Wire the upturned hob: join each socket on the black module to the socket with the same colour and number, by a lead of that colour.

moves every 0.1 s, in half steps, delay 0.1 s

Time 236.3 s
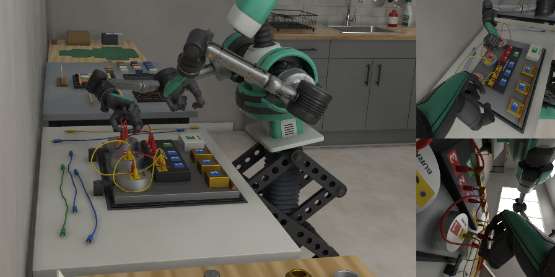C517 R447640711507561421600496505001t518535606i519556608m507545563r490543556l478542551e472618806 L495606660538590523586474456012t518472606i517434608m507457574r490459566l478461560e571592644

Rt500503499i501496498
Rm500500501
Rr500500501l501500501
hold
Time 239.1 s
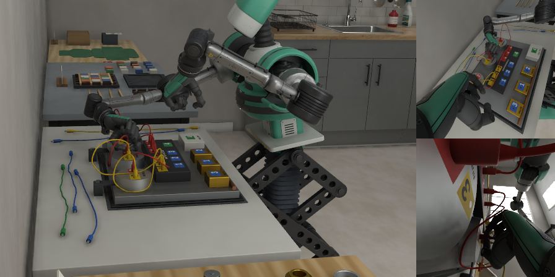C517 R448653711515558420598481505000t514537605i518557609m507545563r490543556l478542551e475622801 L495606661538590523586474456012t518472606i517434608m507457574r490459566l478461560e571592644

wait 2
R500524500
hold
R500512500
R500498500500500500500t508525482e496500512
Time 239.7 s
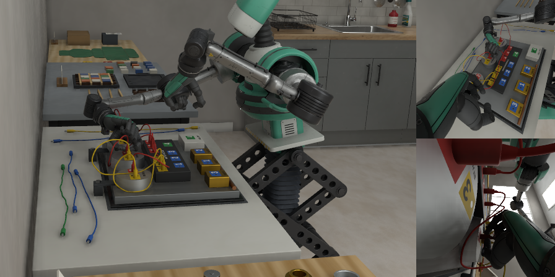C517 R448653711515558420598481505000t513537605i518557609m507545563r490543556l478542551e475622801 L496606661538590523586474456012t518472606i517434608m507457574r490459566l478461560e571592644

R500496500t507519489i505479484m500500502r500499502l500499501e496498512
Rt505505497i501495494m500499507r500497504l500499503
Rt504493501i500507498m500499509r500498508l501497506
Rt503491502i499509499m500499508r500499507l501498507
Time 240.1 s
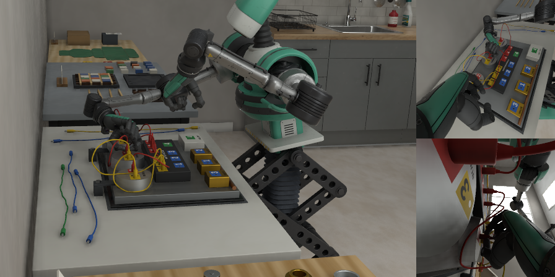C517 R448653711515558420598482505000t515536606i518557608m507544567r490541559l478540553e475622802 L495606660538590523586474456012t518472606i517434608m507457574r490459566l478461560e571592644

R501498503t503490502i499510500m500500505
Rt500495501i499505501r500500502
Rt500499499i500501500r500500501
Rr500500501
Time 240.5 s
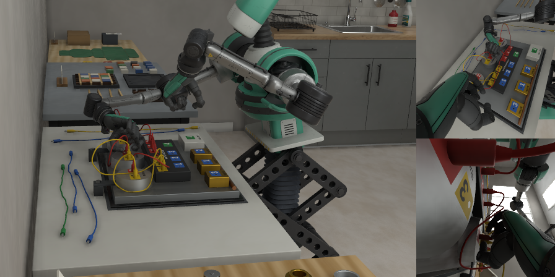C517 R448653711515558420598481505013t518527607i517567608m507543574r490540565l479539559e475622803 L495606660538590523586474456012t518472606i517434608m507457574r490459566l478461560e571592644

R501494507i500499500
R500484518t500501500
R498468535500502500500
R498452544502506501500
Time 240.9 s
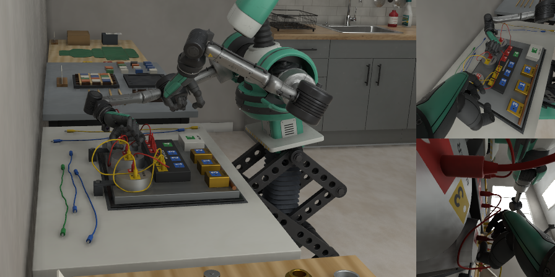C517 R447649715514558420598481504011t518528606i517566608m507543574r490540566l479539559e474624808 L495606660538589523586474456012t518472606i517434608m507457574r490459566l478461560e571592644

R498438544506520501500
R498430539513538500500
R494428533520554497500
R489430530521564495500
